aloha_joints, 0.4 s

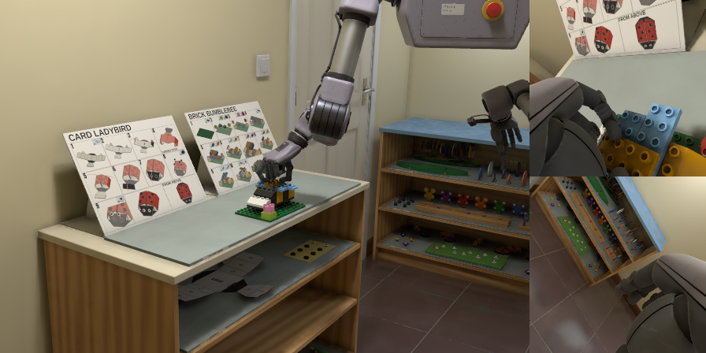R joints -19 6 125 158 68 -166, 377 -258 972, 3 -31 -95, 96 -24 11, 96, tips 15 -12 123, 26 105 124, 5 106 125, -16 106 122, -40 102 103. L joints -24 13 102 -22 -96 119, 211 453 889, 0 3 -100, 41 -91 -2, 15, tips 15 -26 107, 23 -67 108, 5 -45 63, -12 -42 56, -28 -40 51. Torso joints 635. Base. Camera -1499 333 1361, 96 8 -25, 9 -100 1
[-0.414, 0.231, 1.784, -0.380, -1.677, 2.075, 0.16, 0.015, -0.026, 0.107, 0.023, -0.067, 0.108, 0.005, -0.045, 0.063, -0.012, -0.042, 0.056, -0.028, -0.040, 0.051, -0.331, 0.099, 2.178, 2.756, 1.193, -2.898, 1.00, 0.015, -0.012, 0.123, 0.026, 0.105, 0.124, 0.005, 0.106, 0.125, -0.016, 0.106, 0.122, -0.040, 0.102, 0.103, 0.635, 0.000, 0.000, 0.000]

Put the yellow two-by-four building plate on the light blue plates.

[-0.414, 0.214, 1.755, -0.388, -1.652, 2.079, 0.00, 0.016, -0.031, 0.106, 0.022, -0.061, 0.106, 0.005, -0.045, 0.062, -0.012, -0.043, 0.056, -0.027, -0.040, 0.051, -0.333, 0.109, 2.184, 2.761, 1.200, -2.895, 1.00, 0.015, -0.012, 0.123, 0.026, 0.105, 0.124, 0.005, 0.106, 0.125, -0.016, 0.106, 0.122, -0.040, 0.102, 0.103, 0.634, 0.000, 0.000, 0.000]
